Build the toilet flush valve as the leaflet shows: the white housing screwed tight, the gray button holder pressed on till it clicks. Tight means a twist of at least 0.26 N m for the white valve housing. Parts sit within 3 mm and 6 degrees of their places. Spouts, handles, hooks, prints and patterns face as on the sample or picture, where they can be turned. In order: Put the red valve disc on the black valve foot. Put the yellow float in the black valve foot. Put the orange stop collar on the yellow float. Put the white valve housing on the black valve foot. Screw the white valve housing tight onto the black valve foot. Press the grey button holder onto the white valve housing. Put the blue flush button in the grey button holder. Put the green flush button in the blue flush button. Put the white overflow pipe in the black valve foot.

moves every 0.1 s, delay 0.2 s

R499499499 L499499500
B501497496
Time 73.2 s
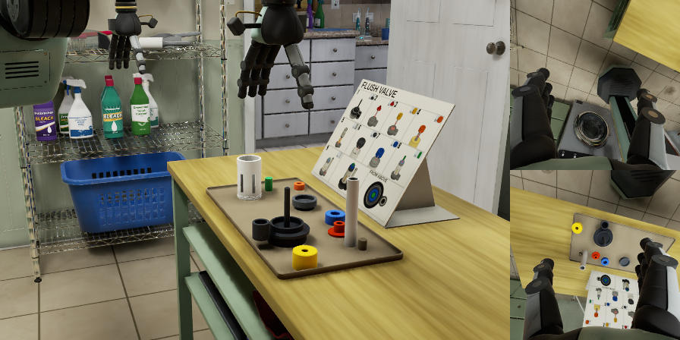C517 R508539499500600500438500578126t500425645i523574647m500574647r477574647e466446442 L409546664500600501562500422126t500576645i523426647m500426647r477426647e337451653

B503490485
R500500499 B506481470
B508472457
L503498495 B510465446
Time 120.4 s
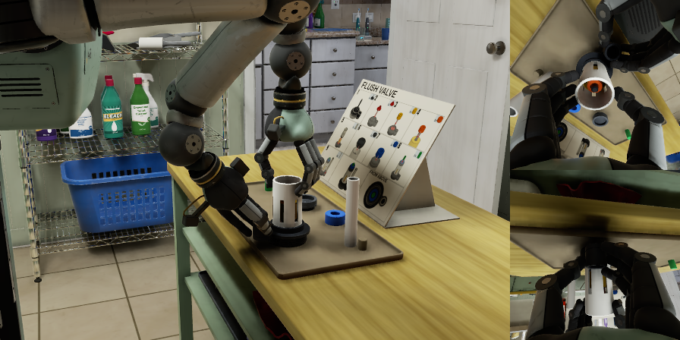C517 R500601505555576535445503583028t500478645i523518645m500524647r477516646e509495453 L515584515500600499409500542052t500535645i523469647m500465647r477469646e488487578

L499504499500528500500t500475493i500511497m500514497r500511497
L499503499500541499500t500477493m500514497
L500502499500551499500t500475493i500511498m500521496r500512498e500490494
L500501499500555500500t500476493r500511498
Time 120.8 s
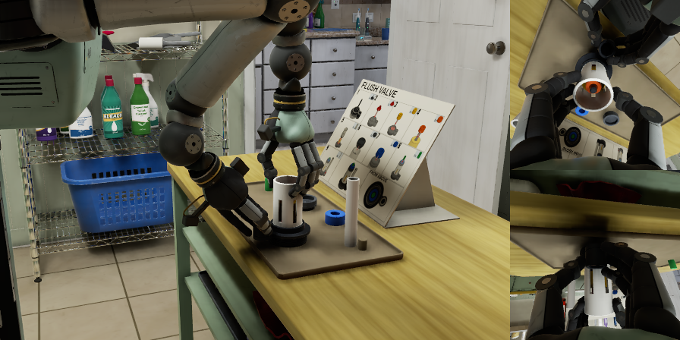C517 R500601506555576535445503583028t500478645i523518645m500524647r477516646e509495453 L515585515499600500425500566050t500532644i523472646m500464646r477472646e489485577

L499501499499556500500
L499502499499556500500m500521496e499488493
L498502499500557500500
L498501499500557500500
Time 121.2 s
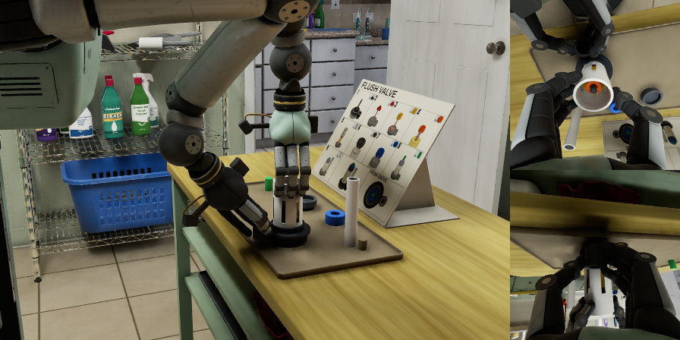C517 R500601505555576535445502583028t500478645i523518645m500524647r477516646e509495453 L515585516500600500497500600050t500532644i523473646m500465646r477473646e488480576

L498502499500556500500e499488491
L498502499500555500500
L497501499500556500500
Rt500507498i500499500 L497502500499557501500e498488490
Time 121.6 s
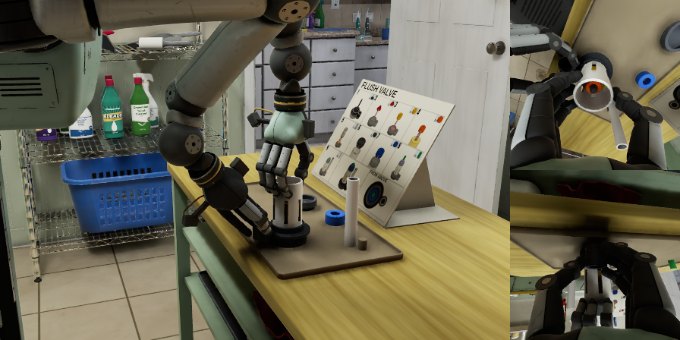C517 R500601505555576535445502583028t500478645i523518645m500524647r477516646e509495453 L516585515500600501573499568049t500532644i523473646m500465646r477473646e488474572

L497502500499556501500
L497502500500557500500e500496495
Rt500506498 L497502500500555500500
L497502501500549501500e501503500
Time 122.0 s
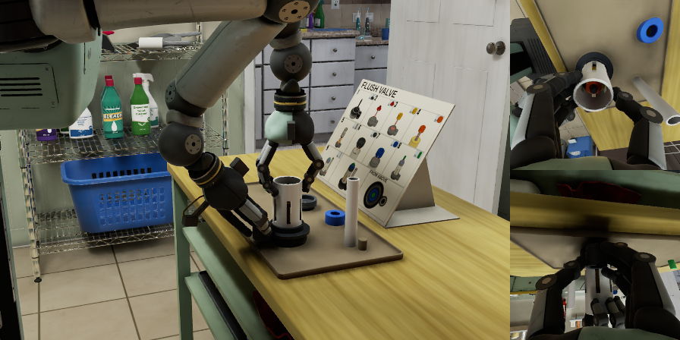C517 R500601505555576535444502583028t500478645i523517645m500524647r477516646e509495453 L516585515500600500600500491049t500532644i523473646m500465646r477473646e486468568

L497501501500539500500e501505504
Rt500505499m500491498 L498501501500522500500
hold
Rm500490498 L498502501
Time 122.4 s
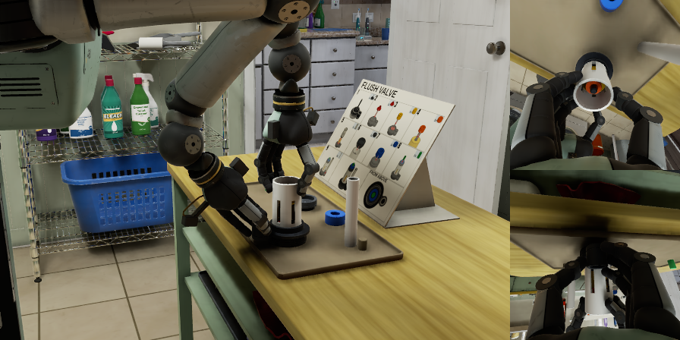C517 R500601506555576535444502583028t500479645i523517646m500525647r477517646e509495453 L515585515501600500574499432049t500532644i523473646m500465646r477473646e486468568

hold
Rt500504499m500490498 L498501502500502501500
Rt500503499i500501500m500491498r500501500 L498501502500510501500
L498502501500518500500
Rt500502499 L498502501500521500500
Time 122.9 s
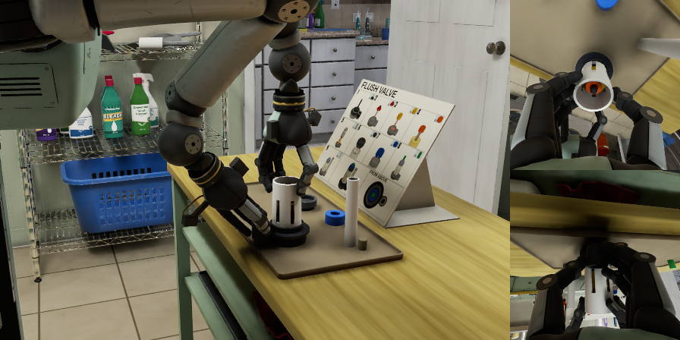C517 R500601506555576535444502583029t500479645i523518646m500526647r477517646e509495453 L515585515500600500571500430049t500532644i523473646m500465646r477473646e486468568

Ri500499500 L498502501501520500500e501502499
Rt500502499i500496499m500488497 L498502502501514500500
Rt500506498m500486497r500498499
Rt500507498i500493498r500497499 Lt500474492i500508498r500507498
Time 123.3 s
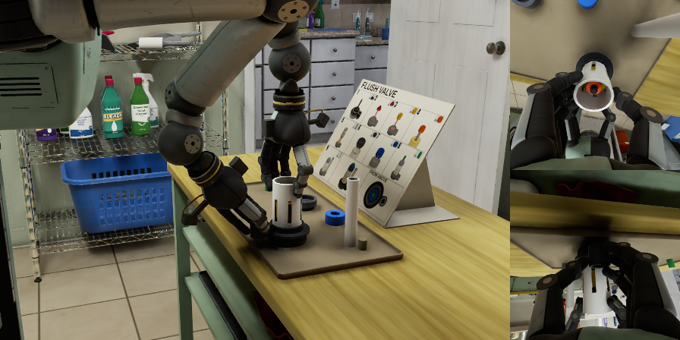C517 R500601506555575535444502583030t500481644i523522647m500529648r477518646e509495454 L515585514501600499551499414050t500533644i523474646m500465646r477474646e486467567

Rm500485497
Rt500504499i500495499m500488498r500498500 Lt500480495i500506498m500515497r500505498
R499499498t500501500i500498500m500496499r500501500 L499500501501501500500t500493499i500502500m500505500r500502500
R498499500t500499500i500499500m500499500 L499499500501500500500t500501500i500499500m500499500r500499500
R498499500t500498500i500501500m500500499r500502500
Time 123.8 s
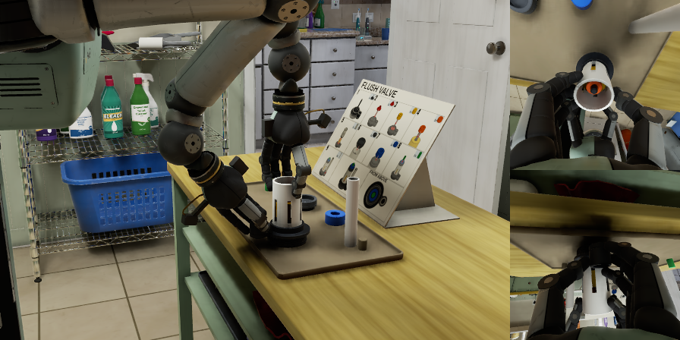C517 R500601506555575535444502583028t500484643i523523647m500530649r477516645e509495453 L515585514501600499548499412050t500533644i523474646m500465646r477474646e486468567

Rt500498500m500500499 Lt500501500i500499500m500499500r500499500
Rt500498500i500502500m500501500r500503501 Li500499500m500499500r500499500
R498498499t500496500i500504500m500503500r500504500 L499498500t500502500i500497500m500497500r500497500
R495494497t500491500i500506499m500505499r500509500 L499493500500501500500t500506500i500491500m500494500r500490500
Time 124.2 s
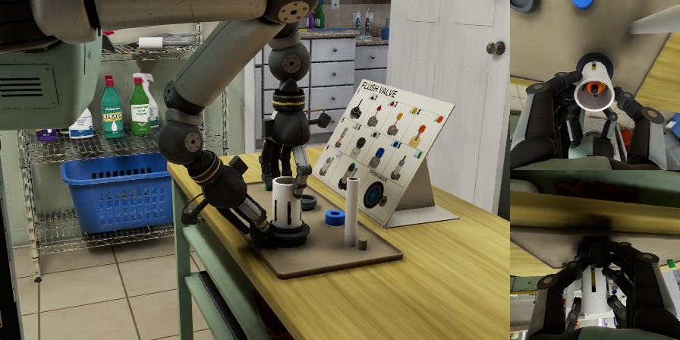C517 R500601506555576535445502583032t500482644i523524647m500532648r477518646e509495455 L515585514501600500548499413054t500535645i523473646m500464647r477473646e486467567

R491487494499500501500t500487501i500509500m500507499r500512501 L500488502t500511500i500486500m500491500r500483500
R490476486494496502500t500487501m500505499r500512501 L503489514500495500500t500515500i500484500m500489500r500483500
R494467477488490504500t500490501m500501499 L506494527500488500500t500511500i500487500m500490500r500487500
R504464469483485507500i500502500m500498499 L509503538500483500500t500506500m500494500e496515533
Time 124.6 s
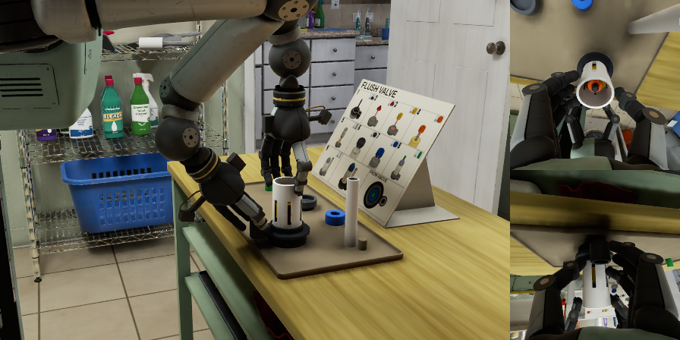C517 R498598505555576534444503583043t500475644i523529647m500536648r477525646e509494455 L515582515501600500548500412063t500540645i523466646m500459647r477465646e485466568

R512464465481481509500m500497499 L511512542501480500500m500498500r500497500e497524536
R516465464481479511500t500498500m500497500 L512517543501479500500m500501500e497530535
R518466463482477512500m500497500 L511518543500479500500t500499500m500502500e494527533
R519467462484477513500 L510519543500479500500
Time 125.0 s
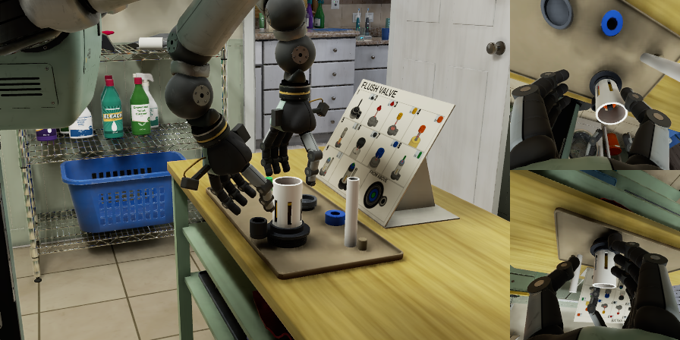C517 R500584492542587524428516568052t500466645i523534647m500536647r477533647e508474432 L519583530501600500567500426082t500550645i523454646m500450647r477453646e483470581

R520468462485477513500 L510521543501479500500
R520471462487477513500e479482469 L510521538501481499500e494526521
R519476464488479513500 L508521534500483500500e494527519
R514484472491484510500 L505518524500487500500
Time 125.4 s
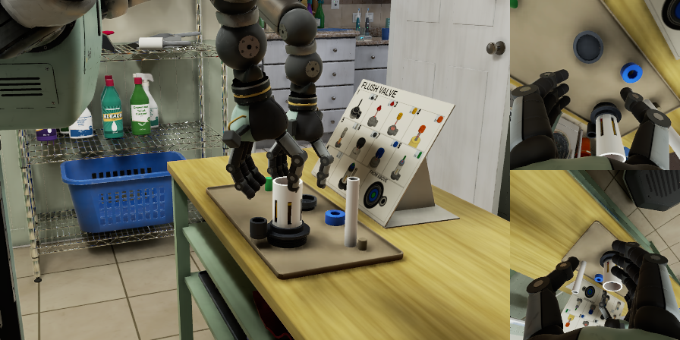C517 R508570474520598509408515536051t500465645i523534647m500534647r477533647e499462404 L524592549500600500587500451080t500549645i523453646m500452647r477452646e480480593

R508492482495490506500 L502512512501492499500
R504496489498495503500 L500506505501496499500
hold
L499499499500500500500
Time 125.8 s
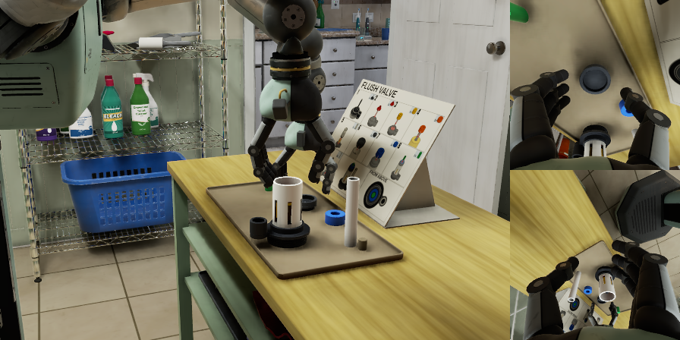C517 R514563462503600498401503511051t500465645i523534647m500534647r477533647e494458399 L527600560500600500595500469080t500549645i523453646m500452647r477452646e478489599

hold
hold
hold
R499500500
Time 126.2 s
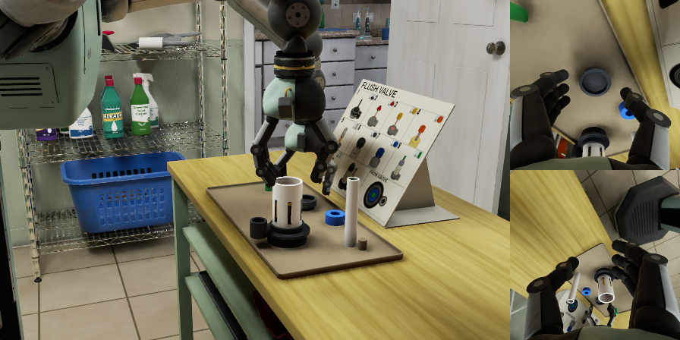C517 R514563461502600498400502510051t500465645i523534647m500534647r477533647e493458398 L527601560500600501596500471080t500549645i523453646m500452647r477452646e478489599

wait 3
Rt500498501i500502500m500502500r500504501
Rt500488503i500511502m500511502r500516501
Rt500477504i500522503m500525503r500542498
Rt500467501i500534500m500535500r500558487
Rt500469498i500531497m500527498r500547487
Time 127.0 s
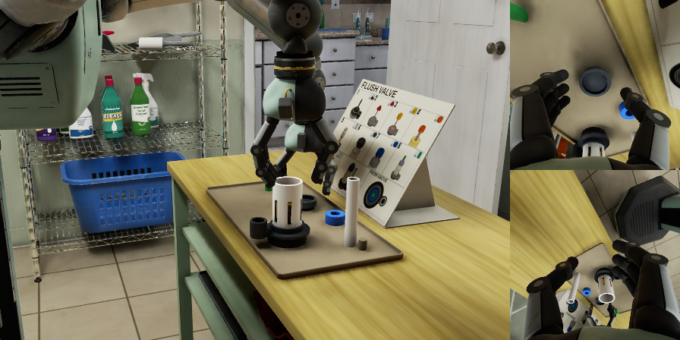C517 R514563461502600498401502510055t500463646i523536647m500536647r477537648e494458398 L527601560500600501596500470080t500549645i523453646m500452647r477452646e478489599

Rt500479497m500519497r500529486
Rt500487497r500516489
Rr500507494
Ri500501500r500507494
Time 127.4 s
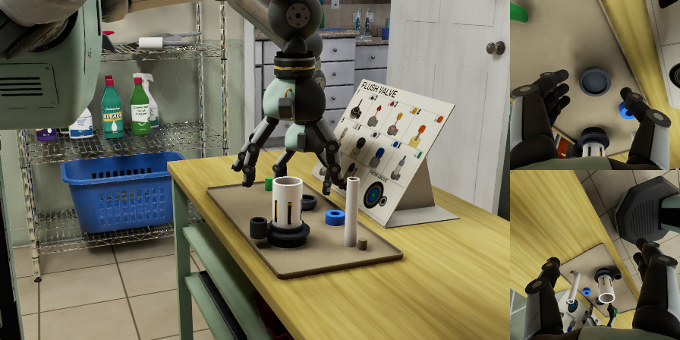C517 R514563461502600498401502510121t500431647i523571647m500569648r477594636e494458398 L527601560500600501596500470080t500549645i523453646m500452647r477452646e478489599

Rt500498499r500504497 L499504500t500497500i500504500m500503500r500504500
L499512501500500499500t500493500i500508500m500506499r500507500
L499516501t500490500i500511500m500510500r500511500
L499514500t500490500i500512500m500511500r500512500
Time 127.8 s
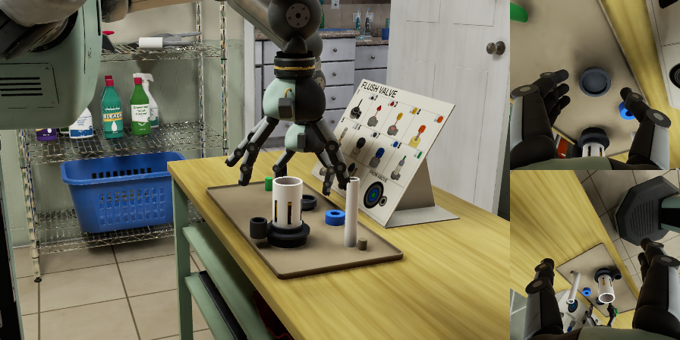C517 R514563461502600498401503510126t500425645i523574646m500574647r477602630e494458398 L527601560500600501596500470079t500549645i523453646m500452647r477453646e478490599

L499509499t500491500i500512500m500512500r500512500
Lt500490500i500512500m500512500r500512500
R499499500 Lt500489500i500505500m500511500r500505500
Lt500501500i500504500m500499500r500505500
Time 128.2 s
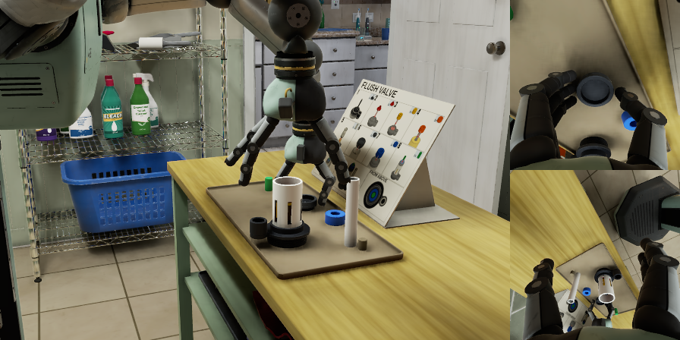C517 R514563461502600498401502510126t500425645i523574646m500574647r477603629e494458398 L527608561501600501596500470058t500539645i523466646m500464647r477465646e479493598

Lt500495499m500504499r500502500
Lt500482495i500508498m500511497r500508498
Lt500470490i500514496m500518496r500514496
Lt500467489i500515496m500521495r500515496
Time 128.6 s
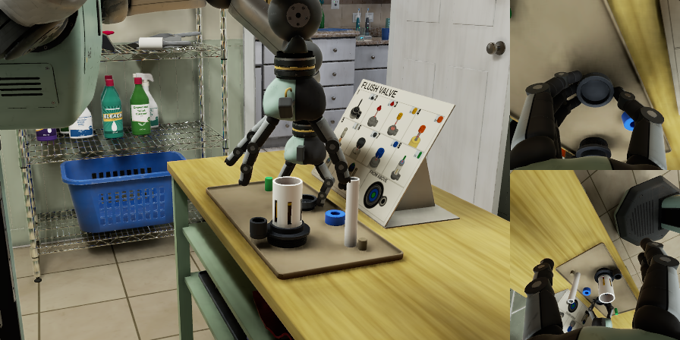C517 R514563461502600498401503510126t500425645i523574646m500574647r477603629e494458398 L527608561501600501596499470053t500537645i523473646m500466647r477472646e479493598

Lt500468489i500516496m500523495r500516496
L499495500499499500500m500524494
L499487499499497500500
L498475495500493500500
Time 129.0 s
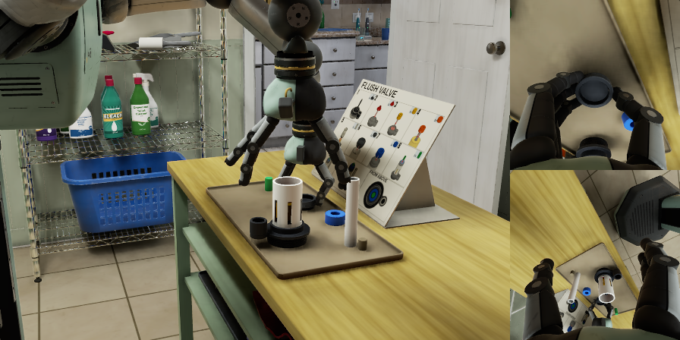C517 R514563461502600498401503510126t500425645i523574646m500574647r477603629e494458399 L527608561501600501596499470049t500533644i523475646m500466647r477474646e479493598

L496463488500489500500
L494457478500485500500
L491457469500483500500e503478489
L489462463500483501500
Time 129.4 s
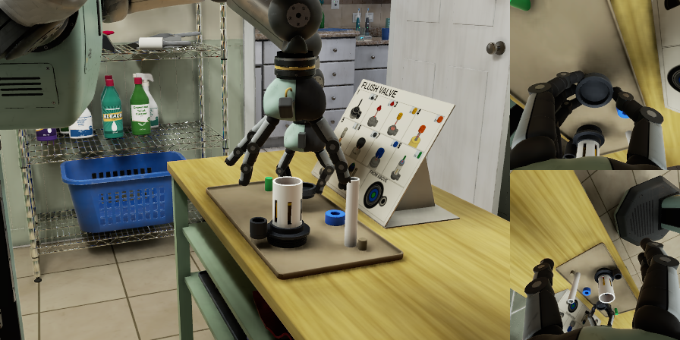C517 R514563461502600498401502510126t500425645i523574646m500574647r477603629e494458399 L526598558501600500598499480049t500533644i523475646m500466647r477474646e477489600

L489465458500483501500
L488471455500483501500
L487475454500483501500
L486480452500483500500e512483468
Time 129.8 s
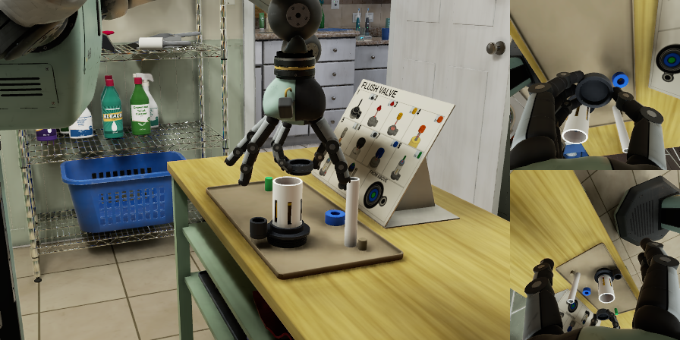C517 R514563461502600498401502510126t500425645i523574646m500574647r477603629e494458398 L522581542501600500600499506049t500533644i523475646m500466647r477474646e479480595

L486486453500483500500e512484465
L487495461500486501500e511495471
L492505476500491501500
L496507489499495500500
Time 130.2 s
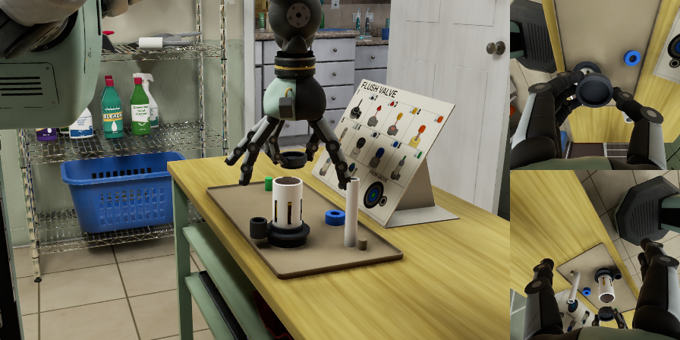C517 R514563461502600498401502510126t500425645i523574646m500574647r477603629e494458399 L517572521501600500595499532049t500533644i523475646m500466647r477474646e484474582

L498503497
hold
L499499500500500500500
hold
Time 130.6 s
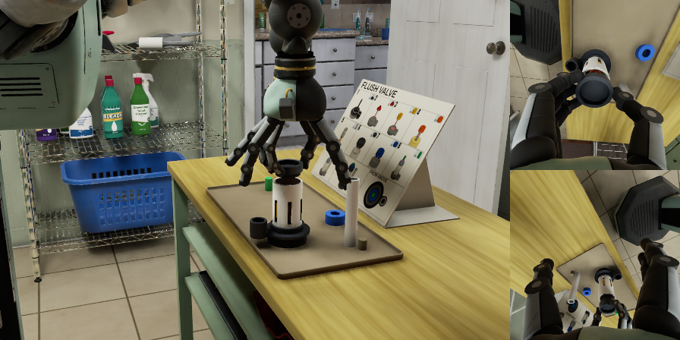C517 R514563461502600498400502510126t500425645i523574646m500574647r477603629e494458399 L515574514500600500591500540049t500533644i523475646m500466647r477474646e486476577

hold
L499504501500499501500
L499507502
L499509501
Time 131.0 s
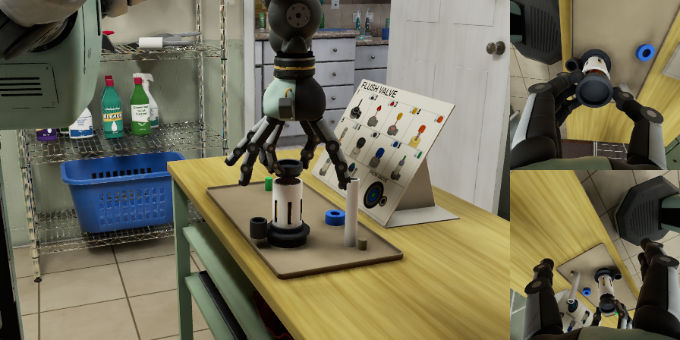C517 R514563461502600498401503510126t500425645i523574646m500574647r477603629e494458399 L515574514500600500591500540049t500533644i523475646m500466647r477474646e486476577

L500510501
L499511501
L499511501
L499511500
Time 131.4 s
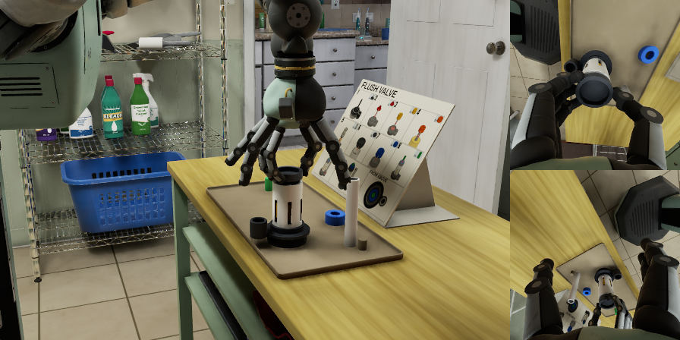C517 R514563461502600498401502510126t500425645i523574646m500574647r477603629e494458399 L515578515499600500591501541049t500533644i523475646m500466647r477474646e487478576

L499513501500500501500t500468488m500521495
L499513501
L499511501
L498505501
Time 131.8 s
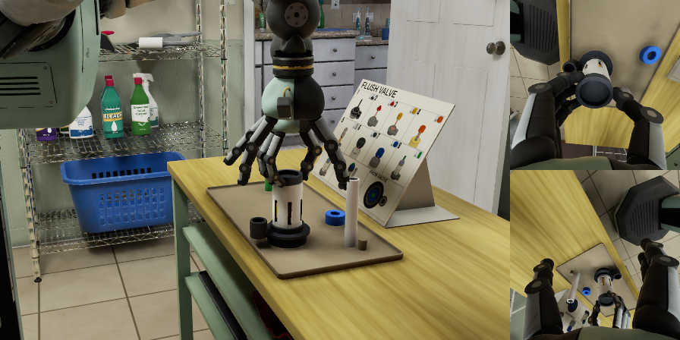C517 R514563461503600498401503510126t500425645i523574646m500574647r477603629e494458399 L515580514499600499591501541049t500533644i523476646m500466646r477475646e488480576

L498500501
L498499501
hold
hold
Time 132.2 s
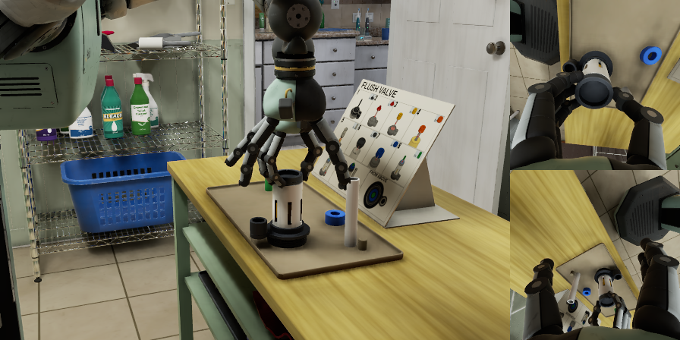C517 R514563461502600498400502510126t500425645i523574646m500574647r477603629e494458399 L515580515498600499591502541049t500532644i523475646m500466646r477475646e488480576

hold
L499500500500501500500t500476493i500512497m500517497r500512497
L499500500500502500500t500492498i500504499m500506499r500504499
L499500501500502499500t500501500i500499500m500499500r500499500
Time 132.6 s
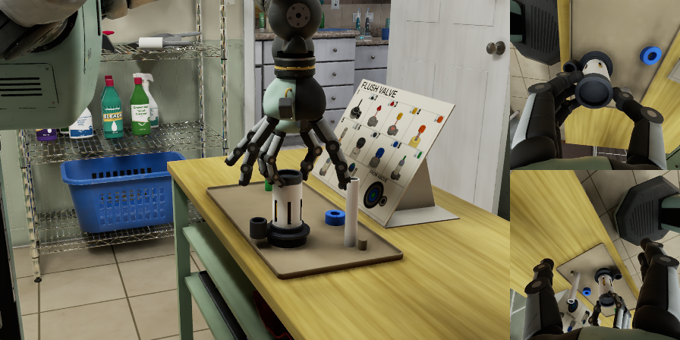C517 R514563461502600498401503510126t500425645i523574646m500574647r477603629e494458398 L515580515498600499591502541049t500532644i523475646m500466646r477475646e488480576

hold
L499500501i500499500m500499500r500499500
L499499501t500500499i500499500m500499500r500499500
L499493501500499500500t500502500i500497500m500497500r500497500
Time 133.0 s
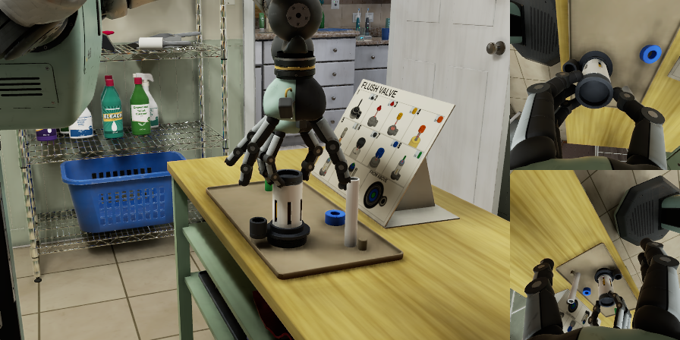C517 R514563461502600498401503510126t500425645i523574646m500574647r477603629e494458398 L515580515499600499592501539053t500535644i523473646m500464647r477473646e488480577

L501486502500498500500t500507500i500491500m500493500r500490500
L512479511t500512501i500483500m500491500r500483500
L523478521t500510501i500486500m500492500r500481500
L532486529500500499500t500505501i500491500m500496500r500490500
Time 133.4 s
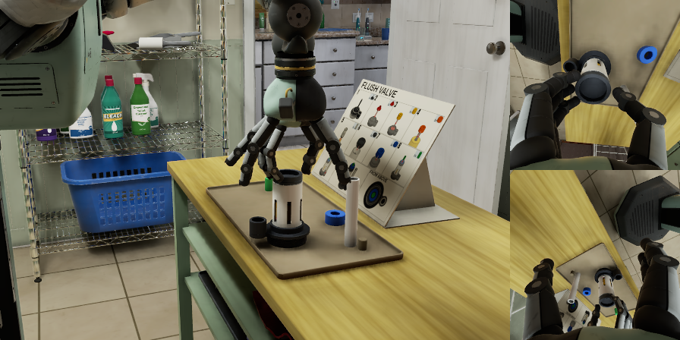C517 R514563461502600498401502510126t500425645i523574646m500574647r477603629e494458398 L516576516499600500591501541060t500538644i523468646m500460647r477467646e487478577

L536498532m500499500r500498500e498497503
L534512531m500501500r500503500
L531523528501500499500m500502500
L523536522
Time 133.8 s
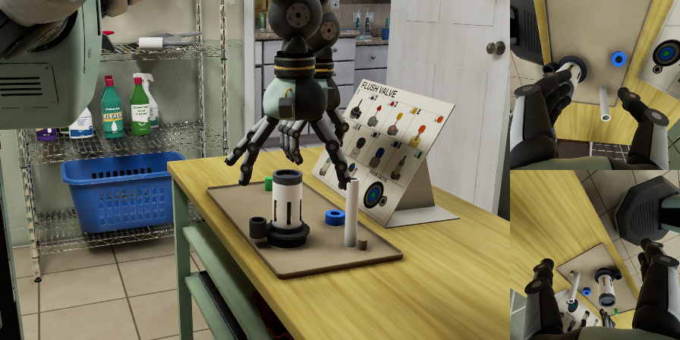C517 R514563461502600498401503510126t500425645i523574646m500574647r477603629e494458399 L531572528499600500591501541073t500545645i523457646m500454647r477455646e485475580

L516543515501500498500m500502500
L510545509
L505543506
L501532503
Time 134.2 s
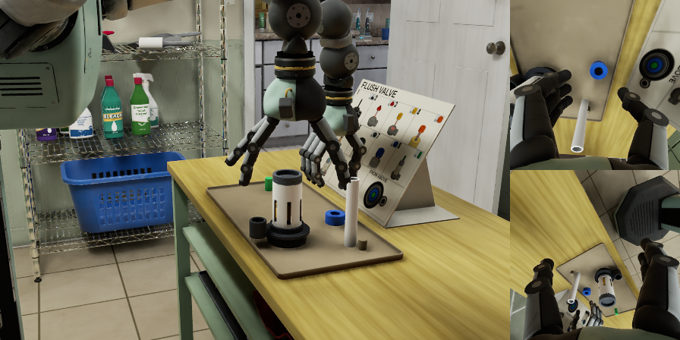C517 R514563461502600498401502510126t500425645i523574646m500574647r477603629e494458399 L541589537500600501591500541071t500545645i523457646m500456647r477457646e488484579

L499520501
L499509500500501499500
hold
hold
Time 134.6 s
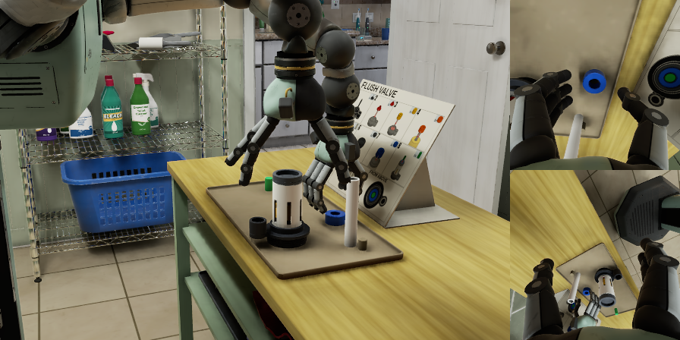C517 R514563461502600498401503510126t500425645i523574646m500574647r477603629e494458398 L542601538501600501591499541071t500545645i523457646m500457647r477457646e490493578

hold
L499505500t500498500i500502500m500502500r500502500
L499512499t500495500i500505500m500505500r500505500
L499513499t500491500i500509500m500508500r500509500
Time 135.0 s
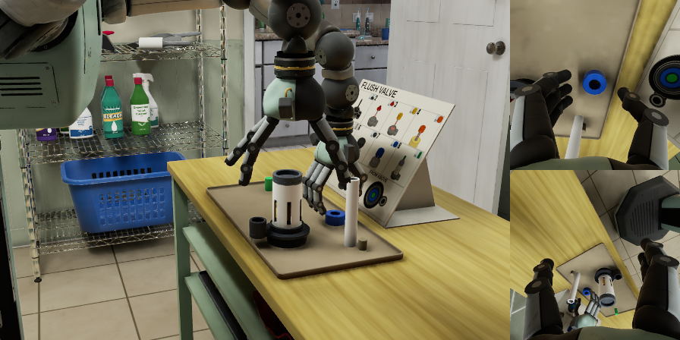C517 R514563461502600498401503510126t500425645i523574646m500574647r477603629e494458398 L542602538501600501591499540071t500545645i523457646m500457647r477457646e490493578

L499509500t500489500i500511500m500511500r500511500
Lt500488500i500512500m500512500r500512500
L499500501t500499500i500501500m500501500r500501500
Lt500495499i500502500m500502500r500502500
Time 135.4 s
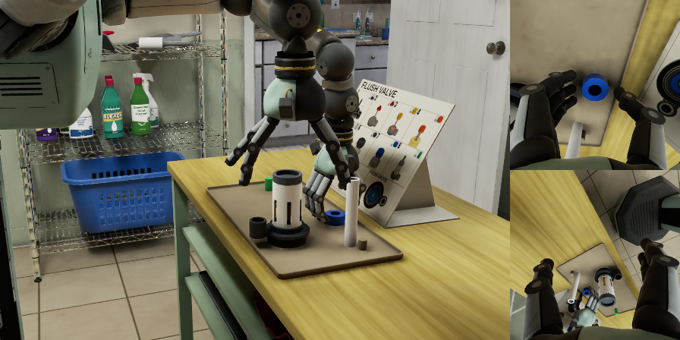C517 R514563461502600498401502510126t500425645i523574646m500574647r477603629e494458398 L542607538501600501592499540054t500537645i523466646m500465647r477466647e490497577

Lt500498500i500502500m500502500r500502500
Lt500495500i500505500m500505500r500505500
Lt500495500i500505500m500505500r500505500
Lt500497500i500501500m500502500r500501500
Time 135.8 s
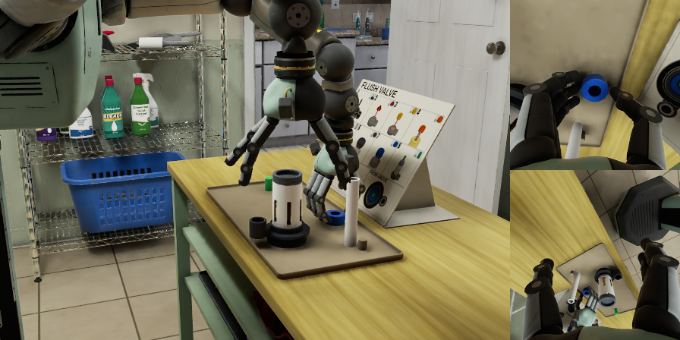C517 R514563461502600498401502510126t500425645i523574646m500574647r477603629e494458398 L542607538501600501592499540046t500532645i523470646m500469647r477469647e490497577

Lt500494499i500502500m500503500r500503500
Lt500491498i500503499m500505499r500504499
L499499500499498500500t500492498
L499498500t500492498i500504499m500507498r500504499
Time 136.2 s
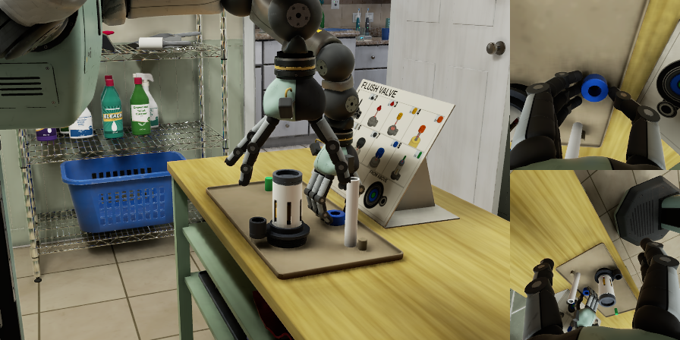C517 R514563461502600498401502510126t500425645i523574646m500574647r477603629e494458398 L542607538501600501591499540040t500529645i523473646m500471647r477473647e490497577

L499492500t500495499m500507499
L498482500500501499500t500496499m500507499r500501500
L497469498t500498500i500500501m500506499e497478503
L495458496500501500500t500499500i500499501r500498501
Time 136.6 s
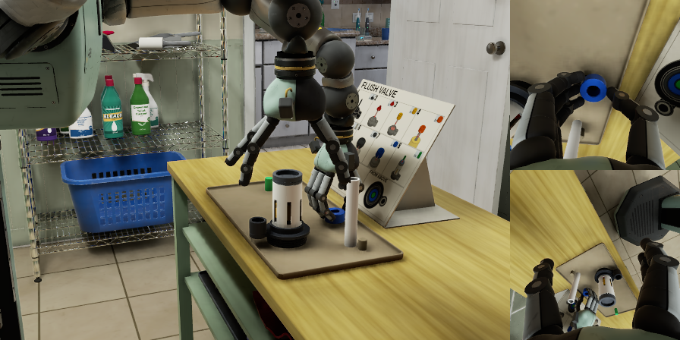C517 R514563461502600498401502510126t500425645i523574646m500574647r477603629e494458398 L542605538501600500591499542038t500526644i523477645m500470647r477477646e490496578

L491452493i500498501m500505499
L487451490t500499500
L482453485t500499500m500504499
L476458480i500499500r500499500
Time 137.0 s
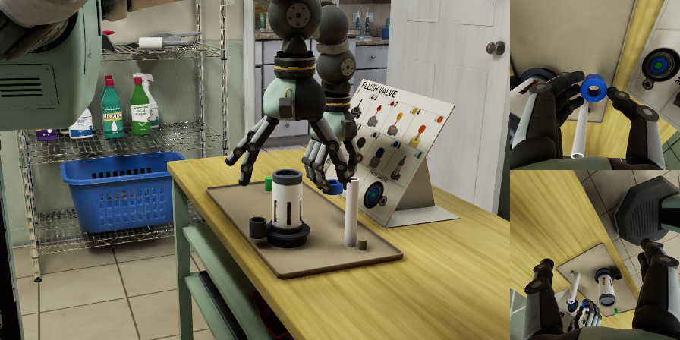C517 R514563461502600498401502510126t500425645i523574646m500574647r477603629e493458398 L539586536502600500591498541039t500527645i523476646m500470647r477476646e487485580

L470466475t500499500
L466474472i500499500r500499500e497483494
L464484470t500499500r500499500
L465494470e501491489
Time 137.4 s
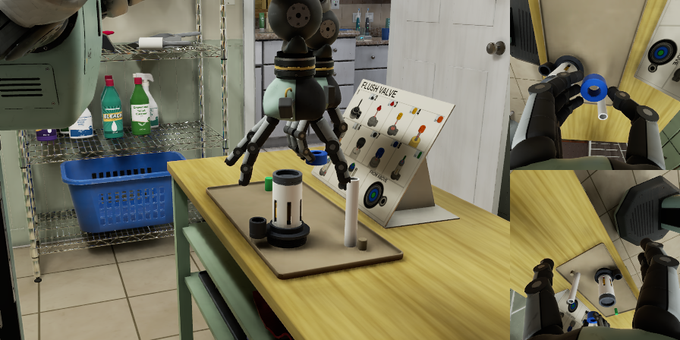C517 R514563461502600498401502510126t500425645i523574646m500574647r477603629e494458398 L528570526502600500591498541040t500528645i523475646m500471647r477475647e484475581

L474504479t500499500e501491489
L486507489e502496492
L493505495e502501497
Le501502500
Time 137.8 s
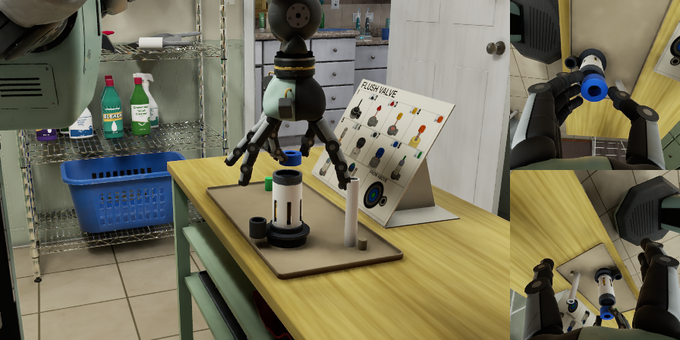C517 R514563461502600498401502510126t500425645i523574646m500574647r477603629e494458399 L516568515502600500591498541040t500529645i523474646m500471647r477474647e484470577

L499500501499500500500
hold
hold
L500502501
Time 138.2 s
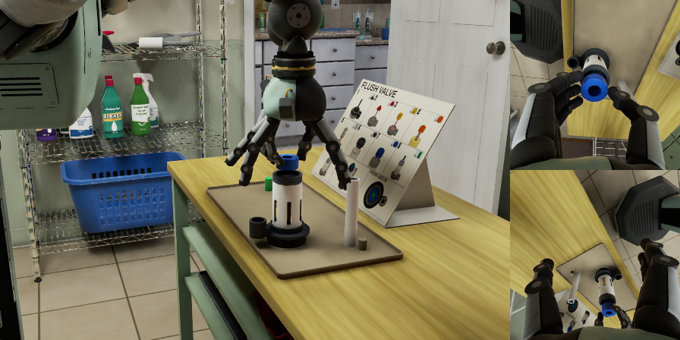C517 R514563461502600498400502510126t500425645i523574646m500574647r477603629e494458399 L515569514502600499591499541040t500529645i523474646m500471647r477474647e484470576

L500505501500499499500
L500507501
L499508501
L498508501
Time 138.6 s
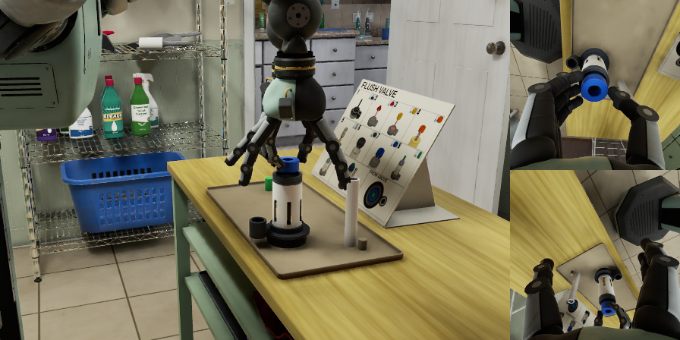C517 R514563461502600498401502510126t500425645i523574646m500574647r477603629e494458399 L515571514502600499591498542040t500529645i523474646m500471647r477474647e485471577

L499507500
L499503500
hold
hold
